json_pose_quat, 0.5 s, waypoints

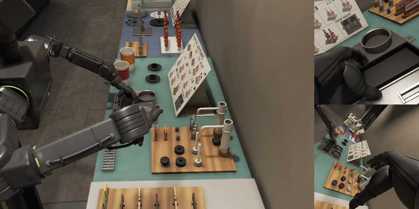R 475 -304 410, 11 32 -94, 30 89 34, 81, tips 13 -10 103, 18 89 104, 3 90 105, -11 90 102, -24 88 86. L 405 351 26, -2 -30 -96, -100 7 0, 69, tips 13 1 105, 20 -80 105, 5 -81 105, -8 -34 54, -18 -33 48. Base. Camera 458 -961 957, 6 81 -58, 100 -8 -1
{"right": {"position": [0.475, -0.304, 0.410], "rotation": [0.028, 0.162, 0.972, 0.170], "gripper": 0.081, "thumb": [0.013, -0.010, 0.103], "index": [0.018, 0.089, 0.104], "middle": [0.003, 0.090, 0.105], "ring": [-0.011, 0.090, 0.102], "little": [-0.024, 0.088, 0.086]}, "left": {"position": [0.405, 0.351, 0.026], "rotation": [0.111, 0.675, -0.723, 0.101], "gripper": 0.069, "thumb": [0.013, 0.001, 0.105], "index": [0.020, -0.080, 0.105], "middle": [0.005, -0.081, 0.105], "ring": [-0.008, -0.034, 0.054], "little": [-0.018, -0.033, 0.048]}, "base": [0.000, 0.000, 0.000]}

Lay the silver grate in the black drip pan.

{"left": {"position": [0.405, 0.351, 0.055], "ring": [-0.008, -0.034, 0.056], "little": [-0.018, -0.033, 0.050]}}
